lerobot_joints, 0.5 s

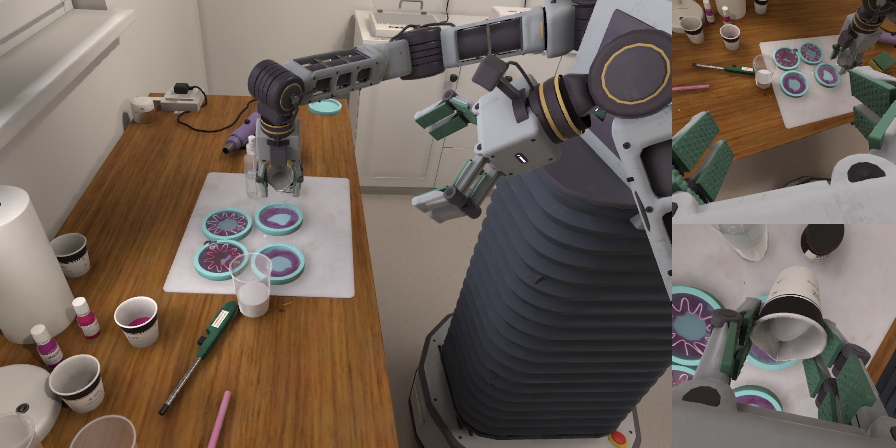R joints 71 16 -70 66 -121 103 -48, 677 -106 92, 0 -20 -98, -100 -4 1, 53. L joints 22 50 4 143 -114 92 51, 479 225 343, 65 -37 -67, -12 -92 38, 112. Torso joints 281. Camera 626 701 635, -7 -78 -63, -100 4 6
{"right_j1.pos": 70.5, "right_j2.pos": 16.2, "right_j3.pos": -69.9, "right_j4.pos": 65.8, "right_j5.pos": -121.2, "right_j6.pos": 102.5, "right_j7.pos": -48.2, "right_grip.pos": 47, "left_j1.pos": 21.7, "left_j2.pos": 50.2, "left_j3.pos": 3.7, "left_j4.pos": 143.1, "left_j5.pos": -113.9, "left_j6.pos": 91.9, "left_j7.pos": 50.6, "left_grip.pos": 100, "t1.pos": 280.9}

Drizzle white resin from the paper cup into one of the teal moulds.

{"right_j1.pos": 71.6, "right_j2.pos": 12.5, "right_j3.pos": -75.2, "right_j4.pos": 63.1, "right_j5.pos": -127.8, "right_j6.pos": 104.9, "right_j7.pos": -52.4, "right_grip.pos": 46, "left_j1.pos": 21.9, "left_j2.pos": 50.2, "left_j3.pos": 3.6, "left_j4.pos": 143.1, "left_j5.pos": -113.9, "left_j6.pos": 91.9, "left_j7.pos": 50.7, "left_grip.pos": 100, "t1.pos": 280.6}
